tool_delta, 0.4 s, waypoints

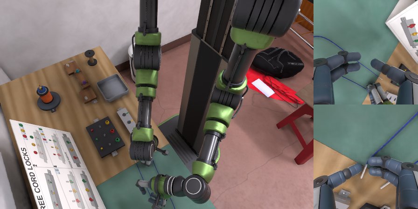R -26 1018 406, 0 100 0, -33 1 -94, 10, tips 0 -15 129, 12 13 130, -12 12 131. L -34 925 214, -47 88 -4, -81 -41 42, 18, tips 0 18 130, 12 -17 131, -12 -17 131. Base. Camera 1018, 0 83 56, 100 0 0

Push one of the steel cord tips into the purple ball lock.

R500499503500500500497t500496501i500494501m500492500 L500500500500500500501t500500500i500500500m500500500 B500500500
